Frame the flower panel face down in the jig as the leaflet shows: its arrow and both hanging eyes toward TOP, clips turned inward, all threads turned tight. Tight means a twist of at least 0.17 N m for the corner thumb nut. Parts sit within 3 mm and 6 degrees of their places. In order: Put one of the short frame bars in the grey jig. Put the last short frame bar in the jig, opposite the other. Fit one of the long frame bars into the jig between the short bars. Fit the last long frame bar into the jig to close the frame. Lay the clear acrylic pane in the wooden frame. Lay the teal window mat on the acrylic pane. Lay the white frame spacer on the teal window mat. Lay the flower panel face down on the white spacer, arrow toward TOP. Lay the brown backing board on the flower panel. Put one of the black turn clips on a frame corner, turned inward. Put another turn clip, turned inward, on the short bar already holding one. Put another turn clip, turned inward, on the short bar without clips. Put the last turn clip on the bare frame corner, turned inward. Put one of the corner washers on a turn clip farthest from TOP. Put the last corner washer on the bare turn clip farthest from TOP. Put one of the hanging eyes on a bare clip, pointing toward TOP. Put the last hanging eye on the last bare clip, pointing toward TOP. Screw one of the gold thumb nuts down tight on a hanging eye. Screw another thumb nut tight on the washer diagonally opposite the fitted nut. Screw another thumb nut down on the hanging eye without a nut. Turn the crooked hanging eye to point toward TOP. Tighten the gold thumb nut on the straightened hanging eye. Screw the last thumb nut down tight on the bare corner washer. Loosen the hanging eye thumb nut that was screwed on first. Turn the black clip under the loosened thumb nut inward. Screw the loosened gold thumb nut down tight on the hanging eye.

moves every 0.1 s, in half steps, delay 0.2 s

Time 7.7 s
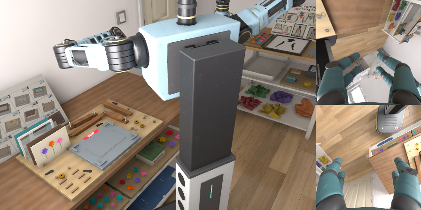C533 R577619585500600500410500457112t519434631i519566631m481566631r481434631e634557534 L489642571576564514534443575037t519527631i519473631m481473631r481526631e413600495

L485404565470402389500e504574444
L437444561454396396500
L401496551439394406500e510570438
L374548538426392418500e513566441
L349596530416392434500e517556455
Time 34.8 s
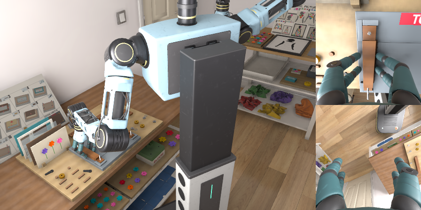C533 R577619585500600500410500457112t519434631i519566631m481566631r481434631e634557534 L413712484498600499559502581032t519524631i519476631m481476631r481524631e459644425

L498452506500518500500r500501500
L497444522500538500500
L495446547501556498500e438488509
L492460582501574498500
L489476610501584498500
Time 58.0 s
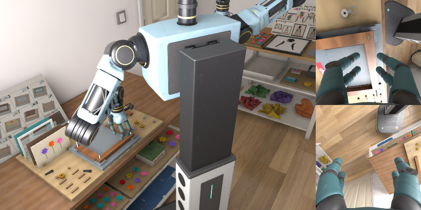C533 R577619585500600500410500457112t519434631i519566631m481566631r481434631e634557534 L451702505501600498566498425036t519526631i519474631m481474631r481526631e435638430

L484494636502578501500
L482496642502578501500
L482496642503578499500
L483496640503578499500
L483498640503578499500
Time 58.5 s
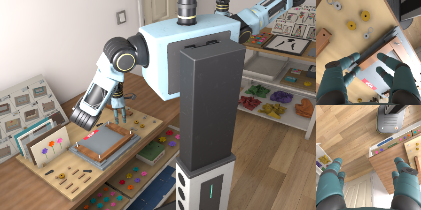C533 R577619586500600500410500457112t519434631i519566631m481566631r481434631e634557534 L447700533500600498515498401036t519526631i519474631m481474631r481526631e431643456

L483500640504576499500
L485502634504574499500
L486508613504564499500
L489514589504550499500
L492520554504532499500
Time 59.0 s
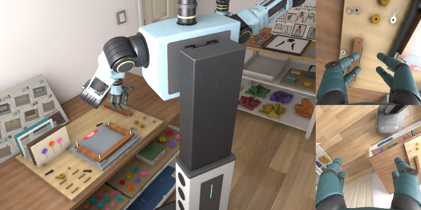C533 R577619586500600500410500457112t519434631i519566631m481566631r481434631e634557534 L444700563500600498458498409036t519526631i519474631m481474631r481526631e433638486

L495520528504518499500
L497514508
L500508500502502501500
hold
hold
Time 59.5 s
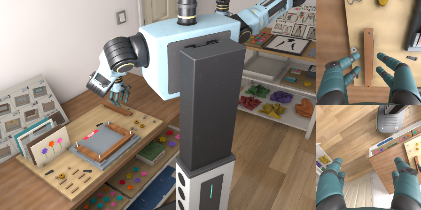C533 R577619586500600500410500457112t519434631i519566631m481566631r481434631e634557534 L442703573500600500441500419036t519526631i519474631m481474631r481526631e438633498

hold
L499508497
L499516497
L499532496
L499542496
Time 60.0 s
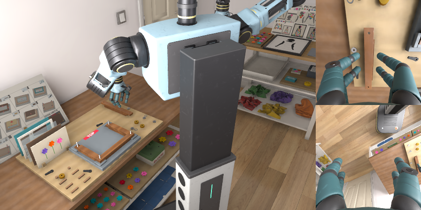C533 R577619586500600500410500457112t519434631i519566631m481566631r481434631e634557534 L442704574500600500441500419036t519526631i519474631m481474631r481526631e439633498

L501546496
L501542498
L501532498
L499522497
hold
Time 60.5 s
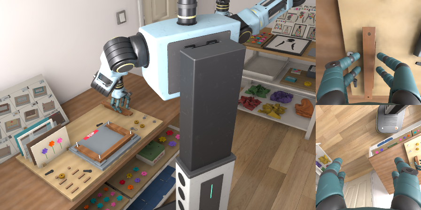C533 R577619586500600500410500457112t519434631i519566631m481566631r481434631e634557534 L442714573500600500441500419036t519526631i519474631m481474631r481526631e443633501

L499504497
hold
Lt500495500i500505500m500505500r500496500
hold
Lt500495500m500505500r500496500
Lt500495500i500505500m500505500r500496500
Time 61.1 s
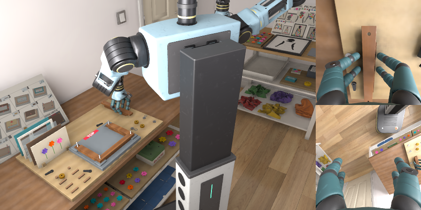C533 R577619586500600500410500457112t519434631i519566631m481566631r481434631e634557534 L442716573500600500441500419035t519525631i519474631m481474631r481526631e444633502

Lt500495500i500505500m500505500r500496500
Lt500495500m500505500r500496500
Lt500501500i500499500m500500499r500496501
Lt500494498i500508497m500509497r500493498
Lt500482492i500526488m500526488r500476489
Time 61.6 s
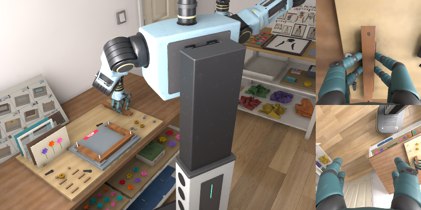C533 R577619586500600500410500457112t519434631i519566631m481566631r481434631e634557534 L442716573500600500441500419024t519520632i519479631m481480631r481520631e444633502

Lt500472485i500540476m500540476r500463477
Lt500470483i500543471m500543471r500459472
Lr500460473
L499498496r500461474
Lt500472485
hold
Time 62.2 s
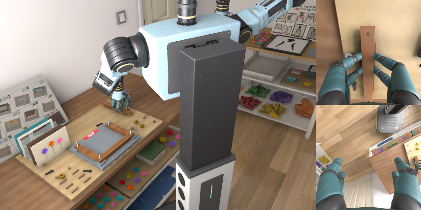C533 R577619586500600500410500457112t519434631i519566631m481566631r481434631e634557534 L442716574500600500441500419019t519516630i519481630m481482631r481517630e444633502

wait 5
L501496496
hold
hold
hold
L499490497
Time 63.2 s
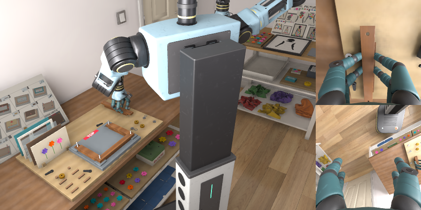C533 R577619586500600500410500457112t519434631i519566631m481566631r481434631e634557534 L443715573500600500441500419019t519516630i519481630m481482631r481517630e444634501

L499478497
L499454497
L497432495500498500500
L492414485500488500500
L482406471500474500500
L468412443500448500500
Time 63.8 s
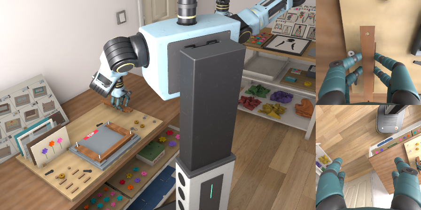C533 R577619586500600500410500457112t519434631i519566631m481566631r481434631e634557534 L442707573500600500442500419019t519516630i519481630m481482631r481517630e439634497

L452424417500422500500
L439436391498400499500
L429444377498386499500
L425448370498378499500
L425452370498378499500
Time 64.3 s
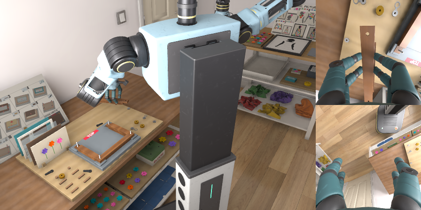C533 R577619586500600500410500457112t519434631i519566631m481566631r481434631e634557534 L436691561500600501479501402019t519516630i519481630m481482631r481517630e430636483

L432454376498384499500
L438458389498394499500e485492405
L451468414496418499500
L465478440496444499500e487486451
L482488466497470501500e491488476
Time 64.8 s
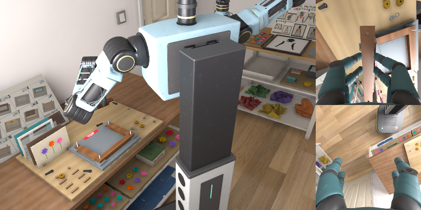C533 R577619585500600500410500457112t519434631i519566631m481566631r481434631e634557534 L419679532500600502567501426019t519516630i519481630m481482631r481517630e424637454

L492494485497486501500e493492489
hold
hold
hold
R501500496 L501500496
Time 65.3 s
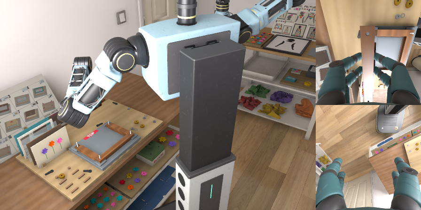C533 R577619585500600500410500457112t519434631i519566631m481566631r481434631e634557534 L416677526500600500580500440019t519516630i519481630m481482631r481517630e423636451

R501508496e499508502 L501508496e500508500
R501522498e499524502 L501522498e500522500
R501540498e499540502 L501540498e499540502
R501554498e499552502 L501554498e502552501
R501564498e499556502 L501562498e503556499
R501558496e499554502 L501558498t500473486m500543470r500460473e502554501
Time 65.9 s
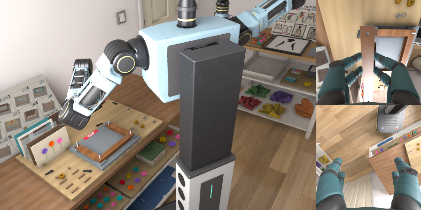C533 R577622585500600500410500457112t519434631i519566631m481566631r481434631e634561534 L416681526500600500580500440019t519516630i519481630m481482631r481517630e423639451

R501554496e499552502 L501554498e500552500
R501550496e500552500 L499550497e500550500
R499548497e499552502 L499548497e499550502
R499548497e499552502 L499548497e499550502
R501544498e500550500 L501544498e499550502
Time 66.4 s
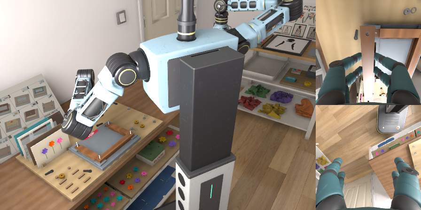C533 R577635585500600500410500457112t519434631i519566631m481566631r481434631e634572534 L416694526500600500580500440019t519516630i519481630m481482631r481517630e423650451

R501534498e499546497 L501534498e497546503
hold
hold
hold
hold
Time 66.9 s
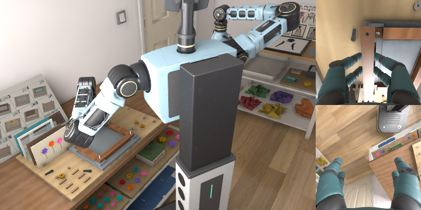C533 R577644585500600500410500457112t519434631i519566631m481566631r481434631e634582534 L416702526500600500580500440019t519516630i519481630m481482631r481517630e423661451

hold
L506500496
L511502493
L517502487502502501500
L523502482
L521502482
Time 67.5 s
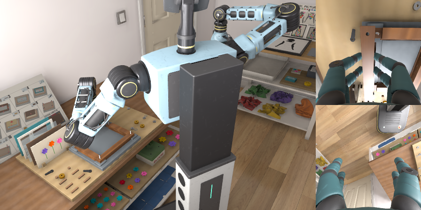C533 R577644585500600500410500457112t519434631i519566631m481566631r481434631e634582534 L417702526500600500580500440019t519516630i519481630m481482631r481517630e423661451

L518502485500502500500
hold
R501500498
hold
hold
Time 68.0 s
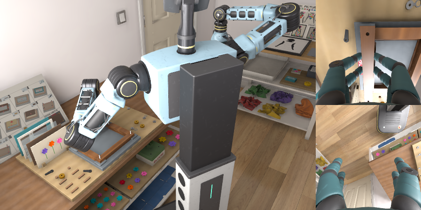C533 R577644585500600500410500457112t519434631i519566631m481566631r481434631e634582534 L421703523499600501579501439019t519516630i519481630m481482631r481517630e424661447

L501500498
L501502496
L499506496
L499510497
L499512497
L501512498501500503500
L501512498501500504500
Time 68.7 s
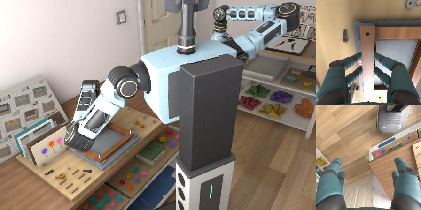C533 R577644585500600500410500457112t519434631i519566631m481566631r481434631e634582534 L421704523500600501579501439019t519516630i519481630m481482631r481517630e424661447

L501512498502500507500
L499514497503500509500
L499514497
L499512497503500505500
L500508500t500474487i500543470r500460472
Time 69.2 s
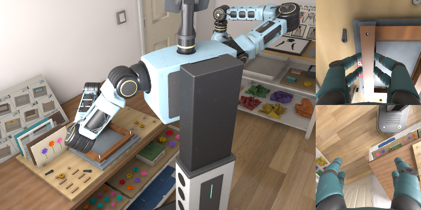C533 R577644585500600500410500457112t519434631i519566631m481566631r481434631e634582534 L421708523495600502579505439019t519516630i519481630m481482631r481517630e425661446

L501506503
hold
L502502501503500499500
hold
L503500497
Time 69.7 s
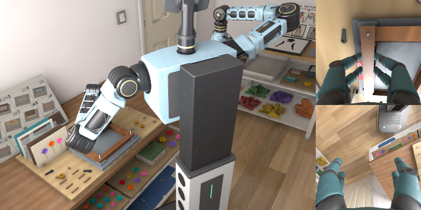C533 R577644585500600500410500457112t519434631i519566631m481566631r481434631e634582534 L421709523494600503579506439019t519517630i519482630m481482631r481517630e425662445

L504500495501500498500
L504500493499500496500
L502500494497500495500
L501502496496500494500
L499504497496500494500
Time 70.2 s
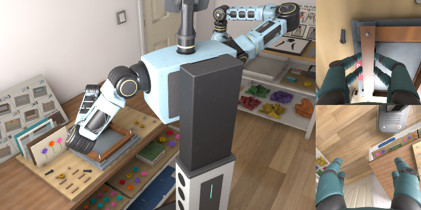C533 R577644585500600500410500457112t519434631i519566631m481566631r481434631e634582534 L421709523496600503579505439019t519516630i519481630m481482631r481517630e425662445

L496504501
L495502503
L495502503
L498506499
L501508498500500500500
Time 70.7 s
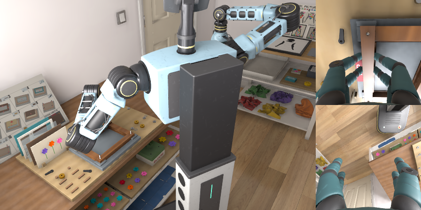C533 R577644585500600500410500457112t519434631i519566631m481566631r481434631e634582534 L421710523499600501579501439019t519517630i519482630m481482631r481517630e425662446

L501508498
hold
L501502498
hold
hold
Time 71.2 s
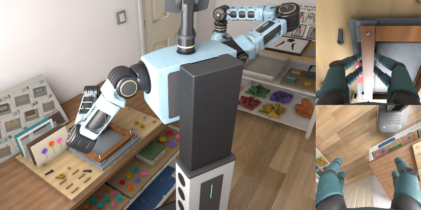C533 R577644585500600500410500457112t519434631i519566631m481566631r481434631e634583534 L421712523499600501579501439019t519517630i519482630m481482631r481517630e426662446

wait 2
Lt500477490i500538476m500538475r500464477
Lt500490497i500518493m500518493r500483493
Lt500501500i500499500m500499500r500501500
Lt500503500i500497500m500497500r500503500
Lt500504500i500496500m500496500r500504500
Lt500506500i500494500m500494500r500506500
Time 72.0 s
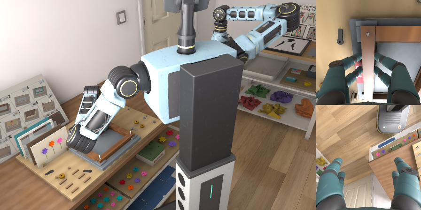C533 R577644585500600500410500457112t519434631i519566631m481566631r481434631e634582534 L421712523499600501579501439022t519519631i519480631m481480631r481519630e426662446

Lt500506500
Li500497500
hold
hold
hold
R501496498 L499498497
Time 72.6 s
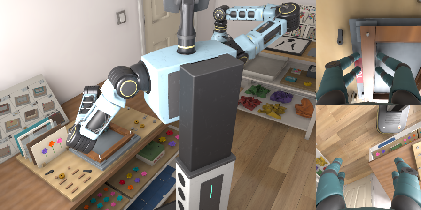C533 R577644585500600500410500457112t519434631i519566631m481566631r481434631e634582534 L421712523499600501579501439036t519526631i519474631m481474631r481525630e426662446

R501486498e500488500 L499488497e500488500
R501470498e500472500 L501472498e500472500
R501454496e500458500 L501452498e499456502
R501440496e500450500 L501438498e497448501
R501438496e500448500 L501438498e497446501
R501440498e499446502 L501442498e499448502
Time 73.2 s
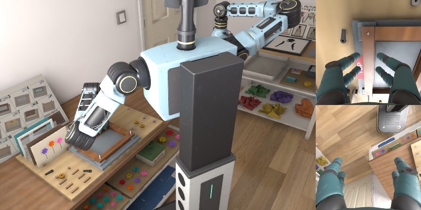C533 R577639585500600500410500457112t519434631i519566631m481566631r481434631e634579534 L421706523499600501579501439036t519526631i519474631m481474631r481525630e426658446

R499448497e499448502 L501448498e499448502
R499450497e499448502 L501450498e499450502
R501450498e499450502 L501450498e499450502
R501450498e499450502 L501450498e502450501
R501456498e501450503 L501456498e502450501
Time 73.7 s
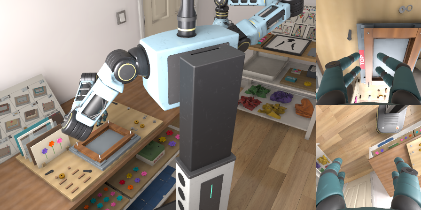C533 R577626585500600500410500457112t519434631i519566631m481566631r481434631e634567534 L421694523499600501579501439036t519526631i519474631m481474631r481526630e425647446

R501468496e501458503 L501468498e504458501
hold
hold
hold
hold
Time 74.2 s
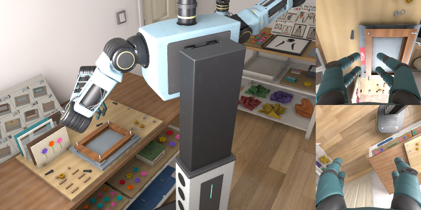C533 R577619585500600500410500457112t519434631i519566631m481566631r481434631e634557534 L421687523499600501579501439036t519526631i519474631m481474631r481526630e426637446

L499498497
hold
L499498497500504500500
L496498499500516500500
L490498499500534500500t500492500i500509500m500509500r500492500
L480496497500558500500t500496499i500508498m500508498r500493499
L469494498500582500500t500499500i500502500m500502500r500499500
